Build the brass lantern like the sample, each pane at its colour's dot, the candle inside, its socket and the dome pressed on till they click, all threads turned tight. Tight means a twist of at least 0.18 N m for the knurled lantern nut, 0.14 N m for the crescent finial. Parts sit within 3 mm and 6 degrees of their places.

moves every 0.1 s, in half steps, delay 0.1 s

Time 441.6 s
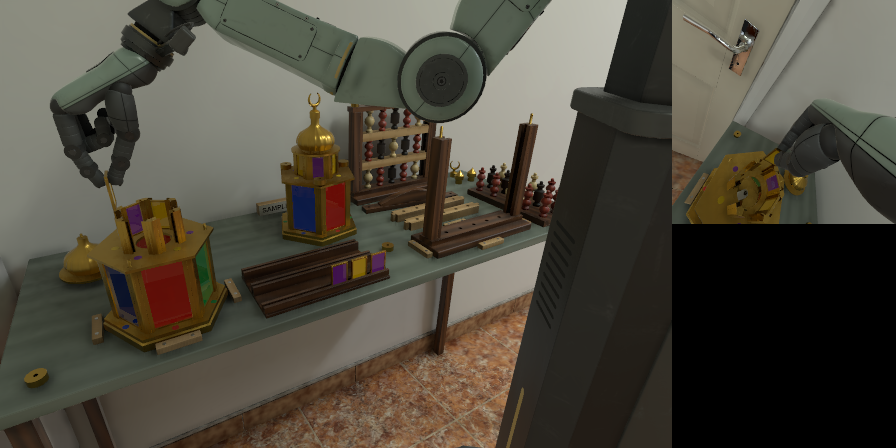C525 R423545382495600498407494464000t520549648i522567649m508554576r487552568e533514384

hold
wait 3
R501502501500498500500
R501506501499492501500
R500510500499490501500
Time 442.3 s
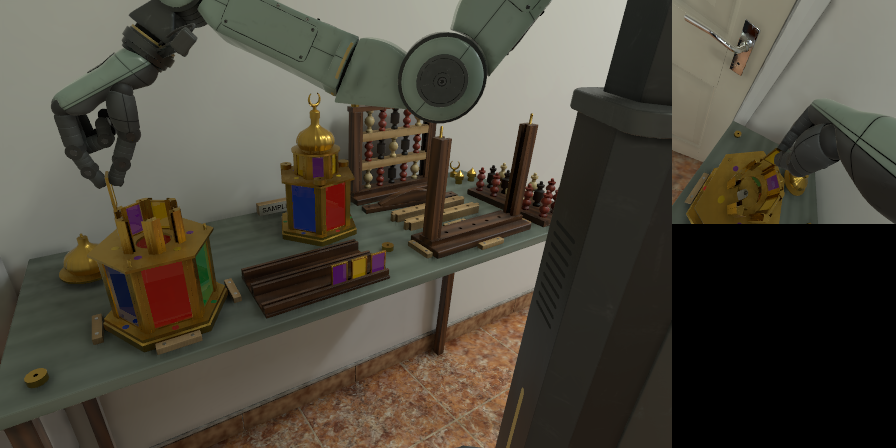C525 R423546382494600497407494463000t520549648i522567649m508554576r487552568e534515384

R500510500
R501508499
R501508499
R501510499
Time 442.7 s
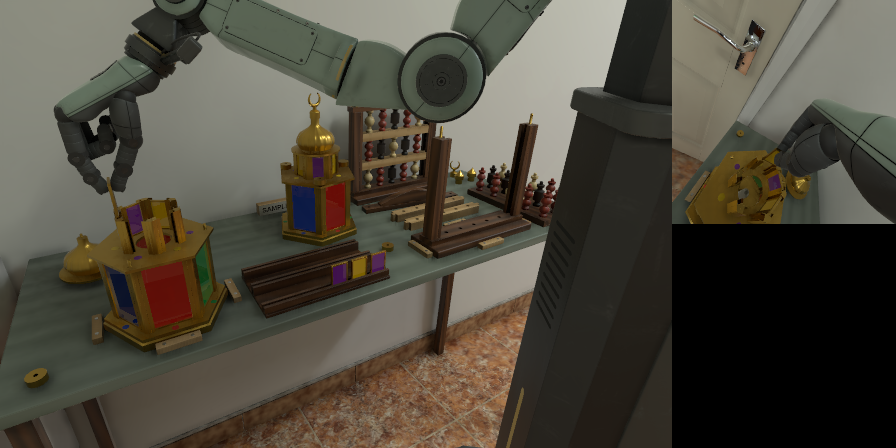C525 R423548382494600497409493460000t520549648i522567649m508554576r487552568e534515384

R500510500
R500506500
R500502500
hold
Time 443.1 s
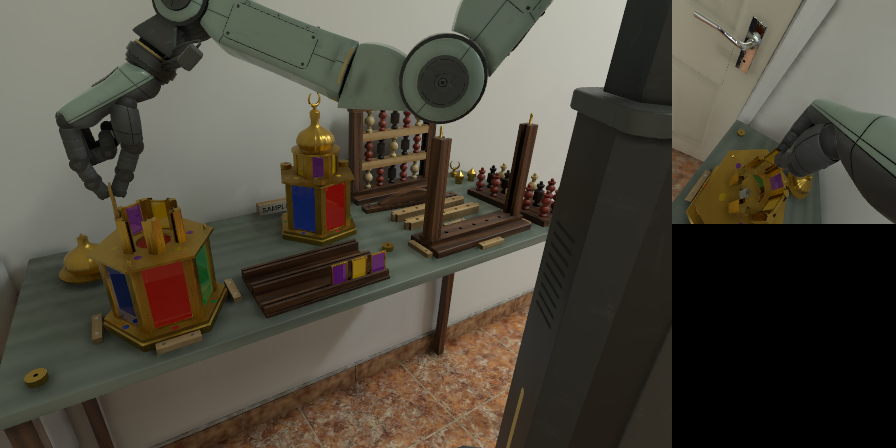C525 R423549382494600497409493460000t520549648i522567649m508554576r487552568e534515384

hold
R500514500
R500530500
R500538500
R500538500
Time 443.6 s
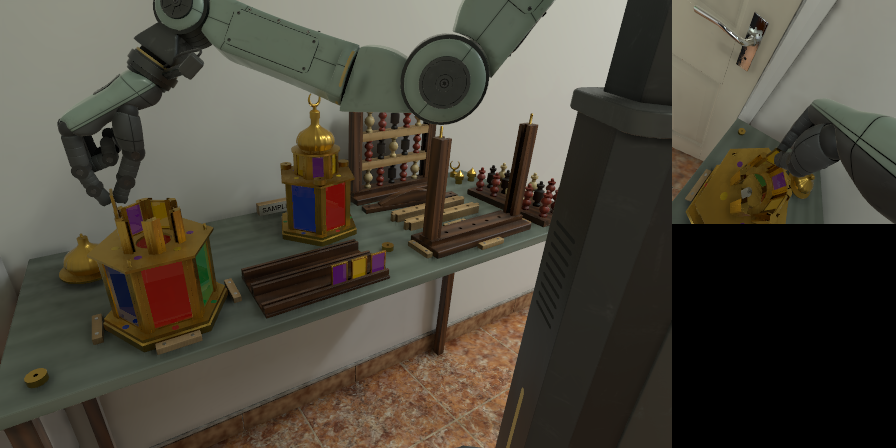C525 R423553382494600497409493460000t520549648i522567649m508554576r487552568e535515384

R503532500
R501522499
R500512500
R500504500
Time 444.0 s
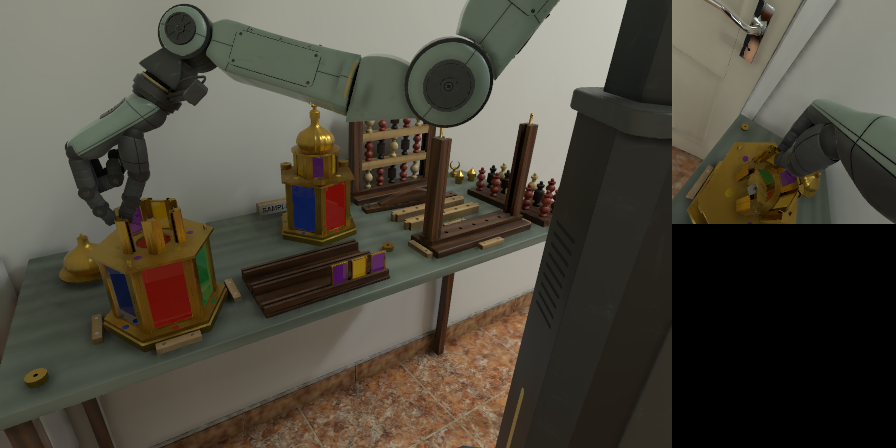C525 R423560382494600497409493460000t520549648i522567649m508554576r487552568e536516384

hold
hold
R500500500t501506498i501494498
R500502500t500502499i500498499
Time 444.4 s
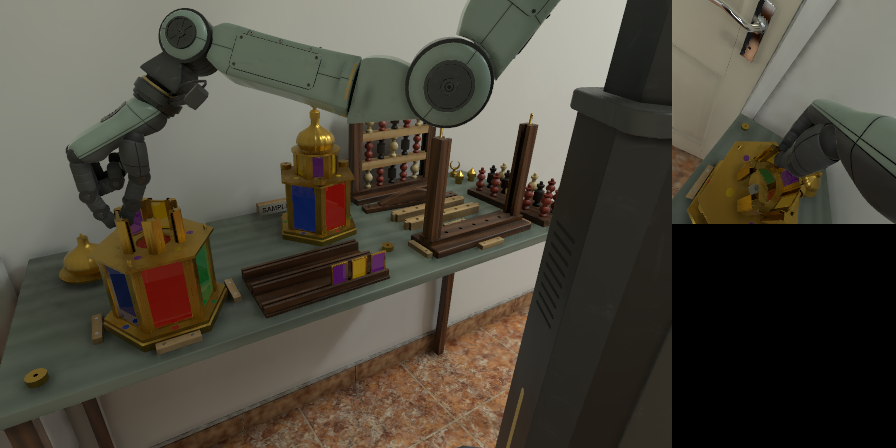C525 R423560382494600497409493460000t520548648i522567649m508554576r487552568e536516384

Rt500499500i500501500
hold
Ri500501500
R500496500t500499500i500501500
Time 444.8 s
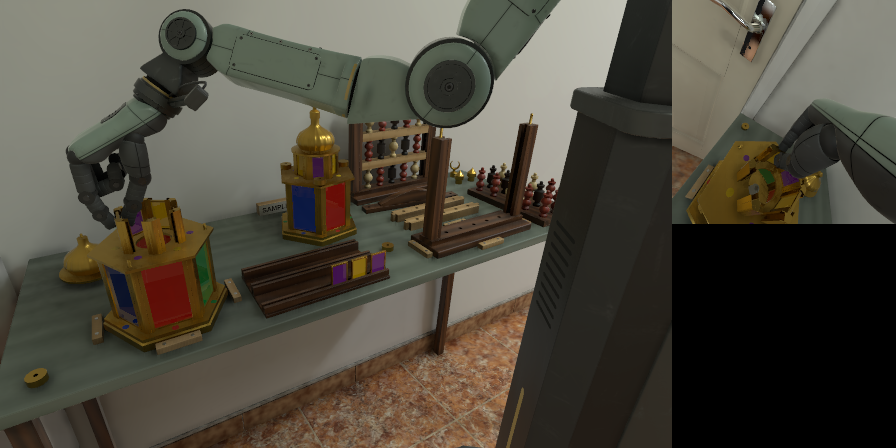C525 R423561382494600497409493460000t519547648i522568650m508554576r487552568e536516384

R500480500t500497500i499503500
R504462501i499502500m500500501r500500501
R525454512500504500500t500494500i499505500m500499503r500498503
R550460522500512500500t500494500m500500505r500497507
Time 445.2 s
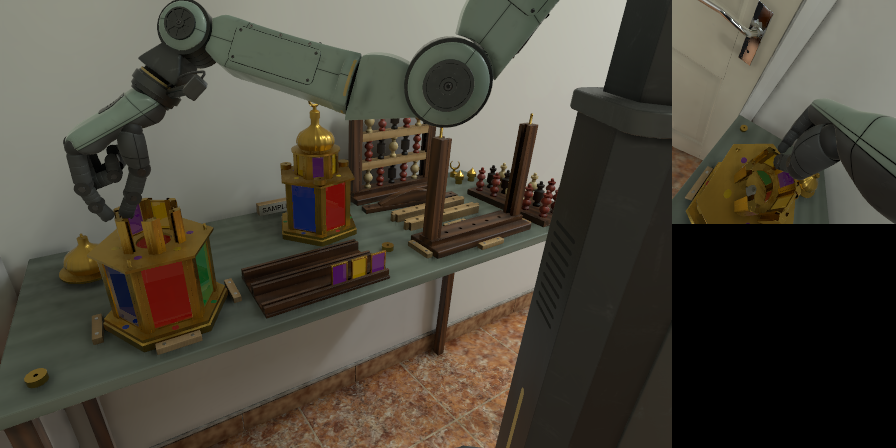C525 R423556382494600497409493460000t519545648i521570650m508554576r487552568e536516384

R575478531501528499500t500495500m500497506r500497508
R591496537500542497500m500499508r500499507
R599512537500550497500m500501505r500499505
R603522536501556496500t501499500m500501505
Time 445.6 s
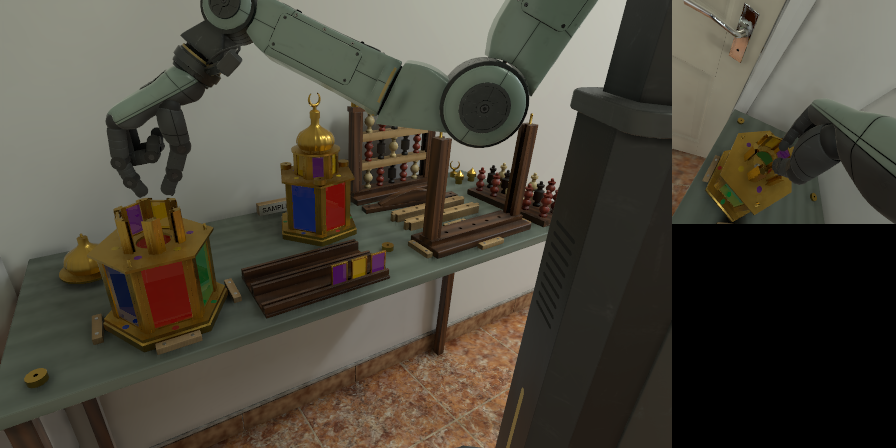C525 R438551388494600498403493479005t519539648i521574650m508551583r487549577e550523382

R606528533501556496500i500501500
R605534531501556496500m499500503
R604540528501556496500
R604542526501556496500
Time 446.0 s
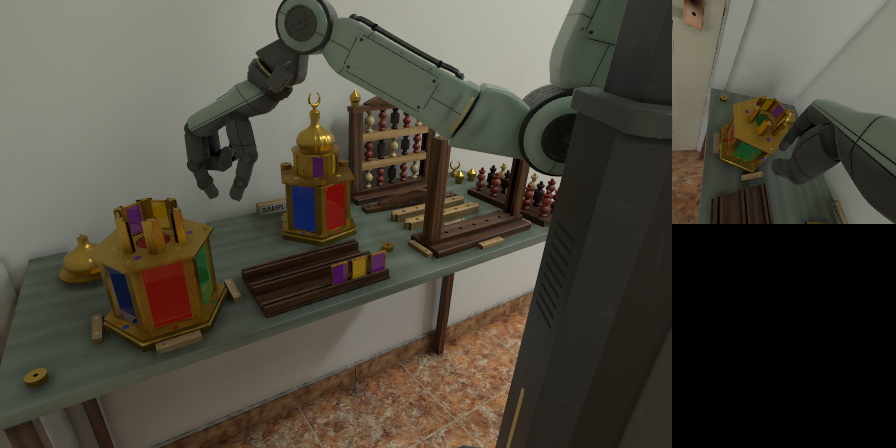C525 R461557395495600500402495521007t520538648i521575650m508552588r487548579e573530377

R603548521500556494500m500500501
R601552517498556496500
R597556516500556497500
R592558512500554497500
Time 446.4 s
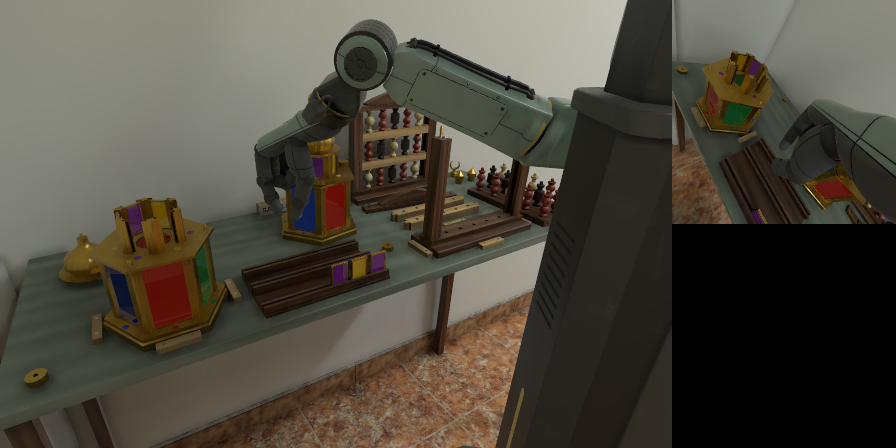C525 R484566400498600500419498559007t520538648i521575650m508553590r487548579e594531372

R580558508498548496500
R564554505500540497500
R543546501500528497500
R525536499500516497500
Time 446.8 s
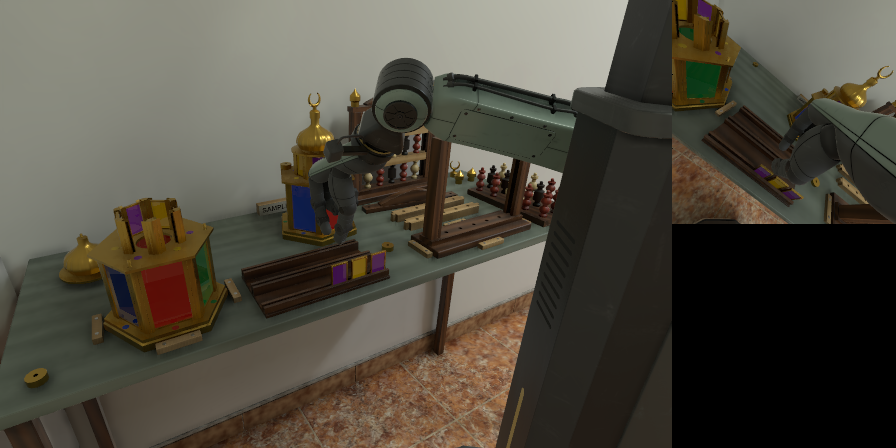C525 R501578402499600500446499584007t520538648i521575650m508553590r487548579e607530372

R514520499
R506508500501502499500
hold
hold
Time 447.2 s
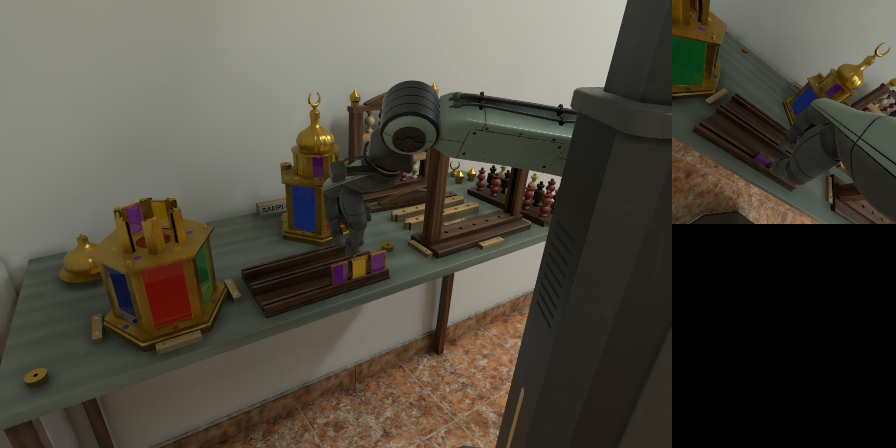C525 R505583402500600500452500588007t520538648i521575650m508553590r487548579e609529372

hold
R491510498
R486520495500502500500
R487530493
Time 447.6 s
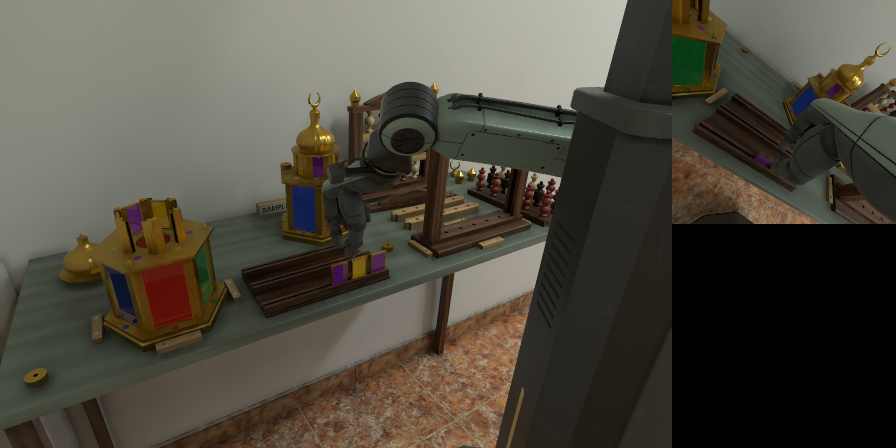C525 R504584402500600500452500588007t520538648i521575650m508553590r487548579e608530372

R491534495
R497528497
R500520500
R500512500
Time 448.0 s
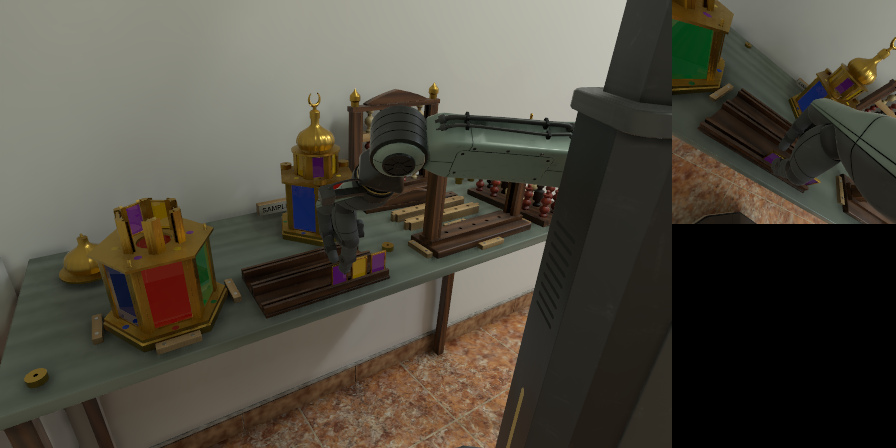C525 R502591401500600501453500588007t520538648i521575650m508553590r487548579e606530373

hold
hold
hold
Rt500503500i500497500
hold
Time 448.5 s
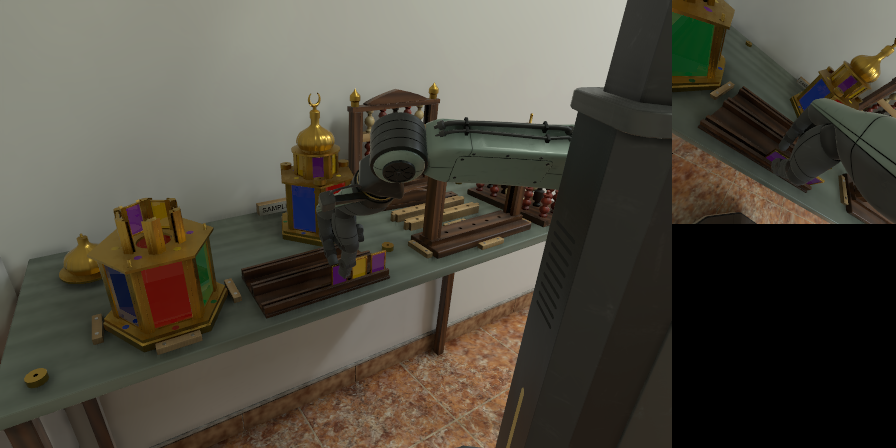C525 R502592401500600501453500588007t520538648i521575650m508553590r487548579e606530373

Ri500497500
Rt499503500i500497500
Ri500497500
Rt500503500i501496500
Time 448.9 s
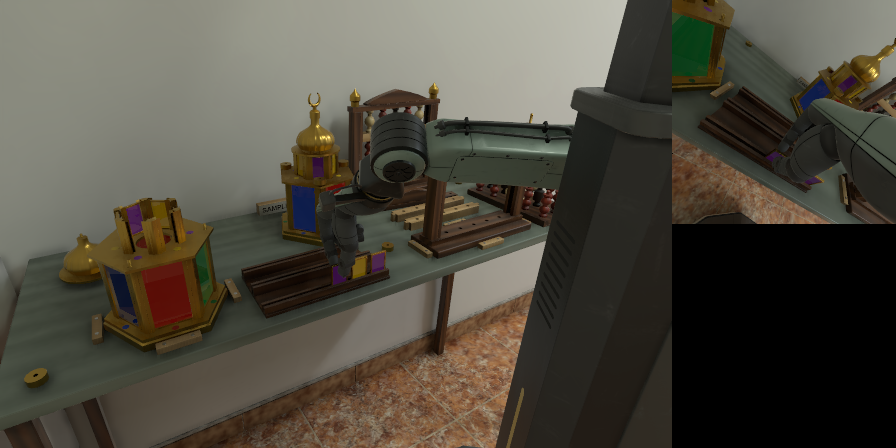C525 R502592401500600501453500588001t520542648i521571650m508553590r487548579e606530373

Rt500503500i500496500
Rt500503500i500496500
Rt500503500i500496500
Rt500503500i500496500
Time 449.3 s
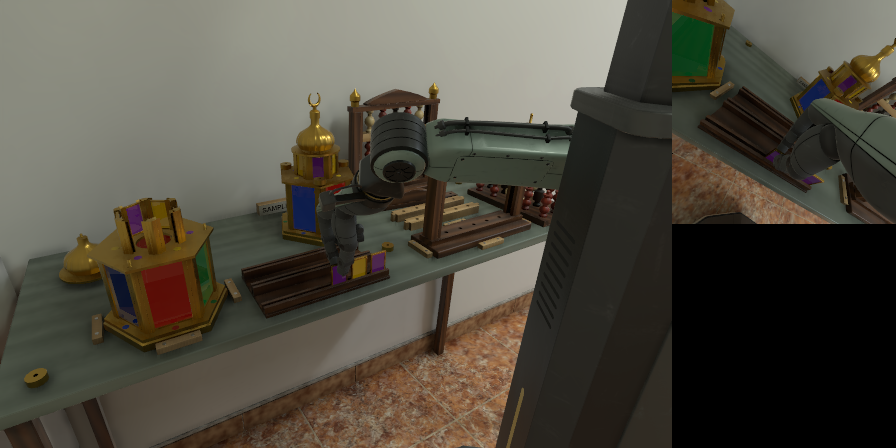C525 R502592401500600501453500588000t519545648i522567650m508553590r487548579e606530373

Rt501500500i500499500
Rt501504498i501496498m500500498r500500499
Rt501508497i502492497m500499496r500500497
Rt501509497i502492497r500500496
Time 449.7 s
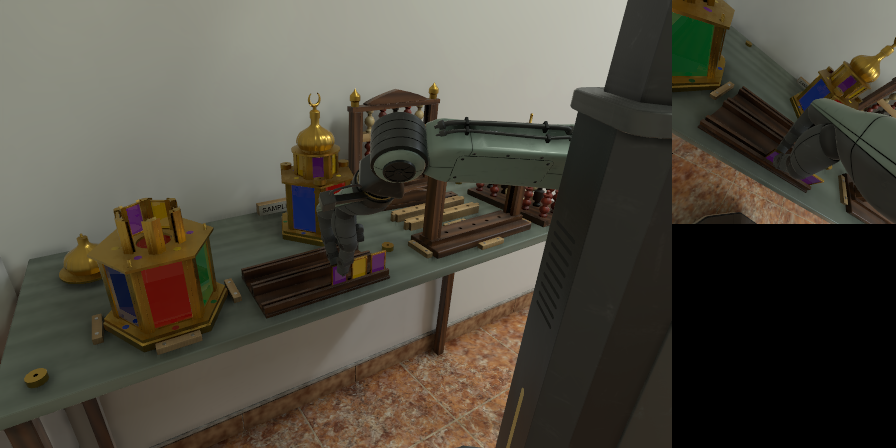C525 R502592401500600501453500588000t520546648i522565650m508553589r487548579e606530373

Ri501492497m500500496
Rm500500496r500500497
Rm500500496r500500497
Rm500500496r500500497
